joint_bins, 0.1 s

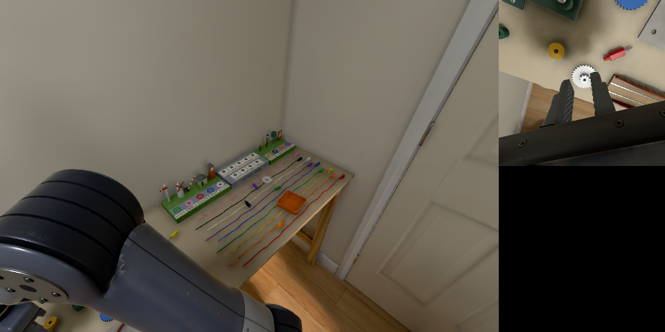R joints -43 38 77 0 64 91, 419 341 859, 1 1 -100, -74 -67 -1, 24. Torso joints 390. Base. Camera 5 98 1428, 59 -52 -62, -66 -75 0

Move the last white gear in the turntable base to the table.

138 124 130 128 130 118 56 128 128 128 128
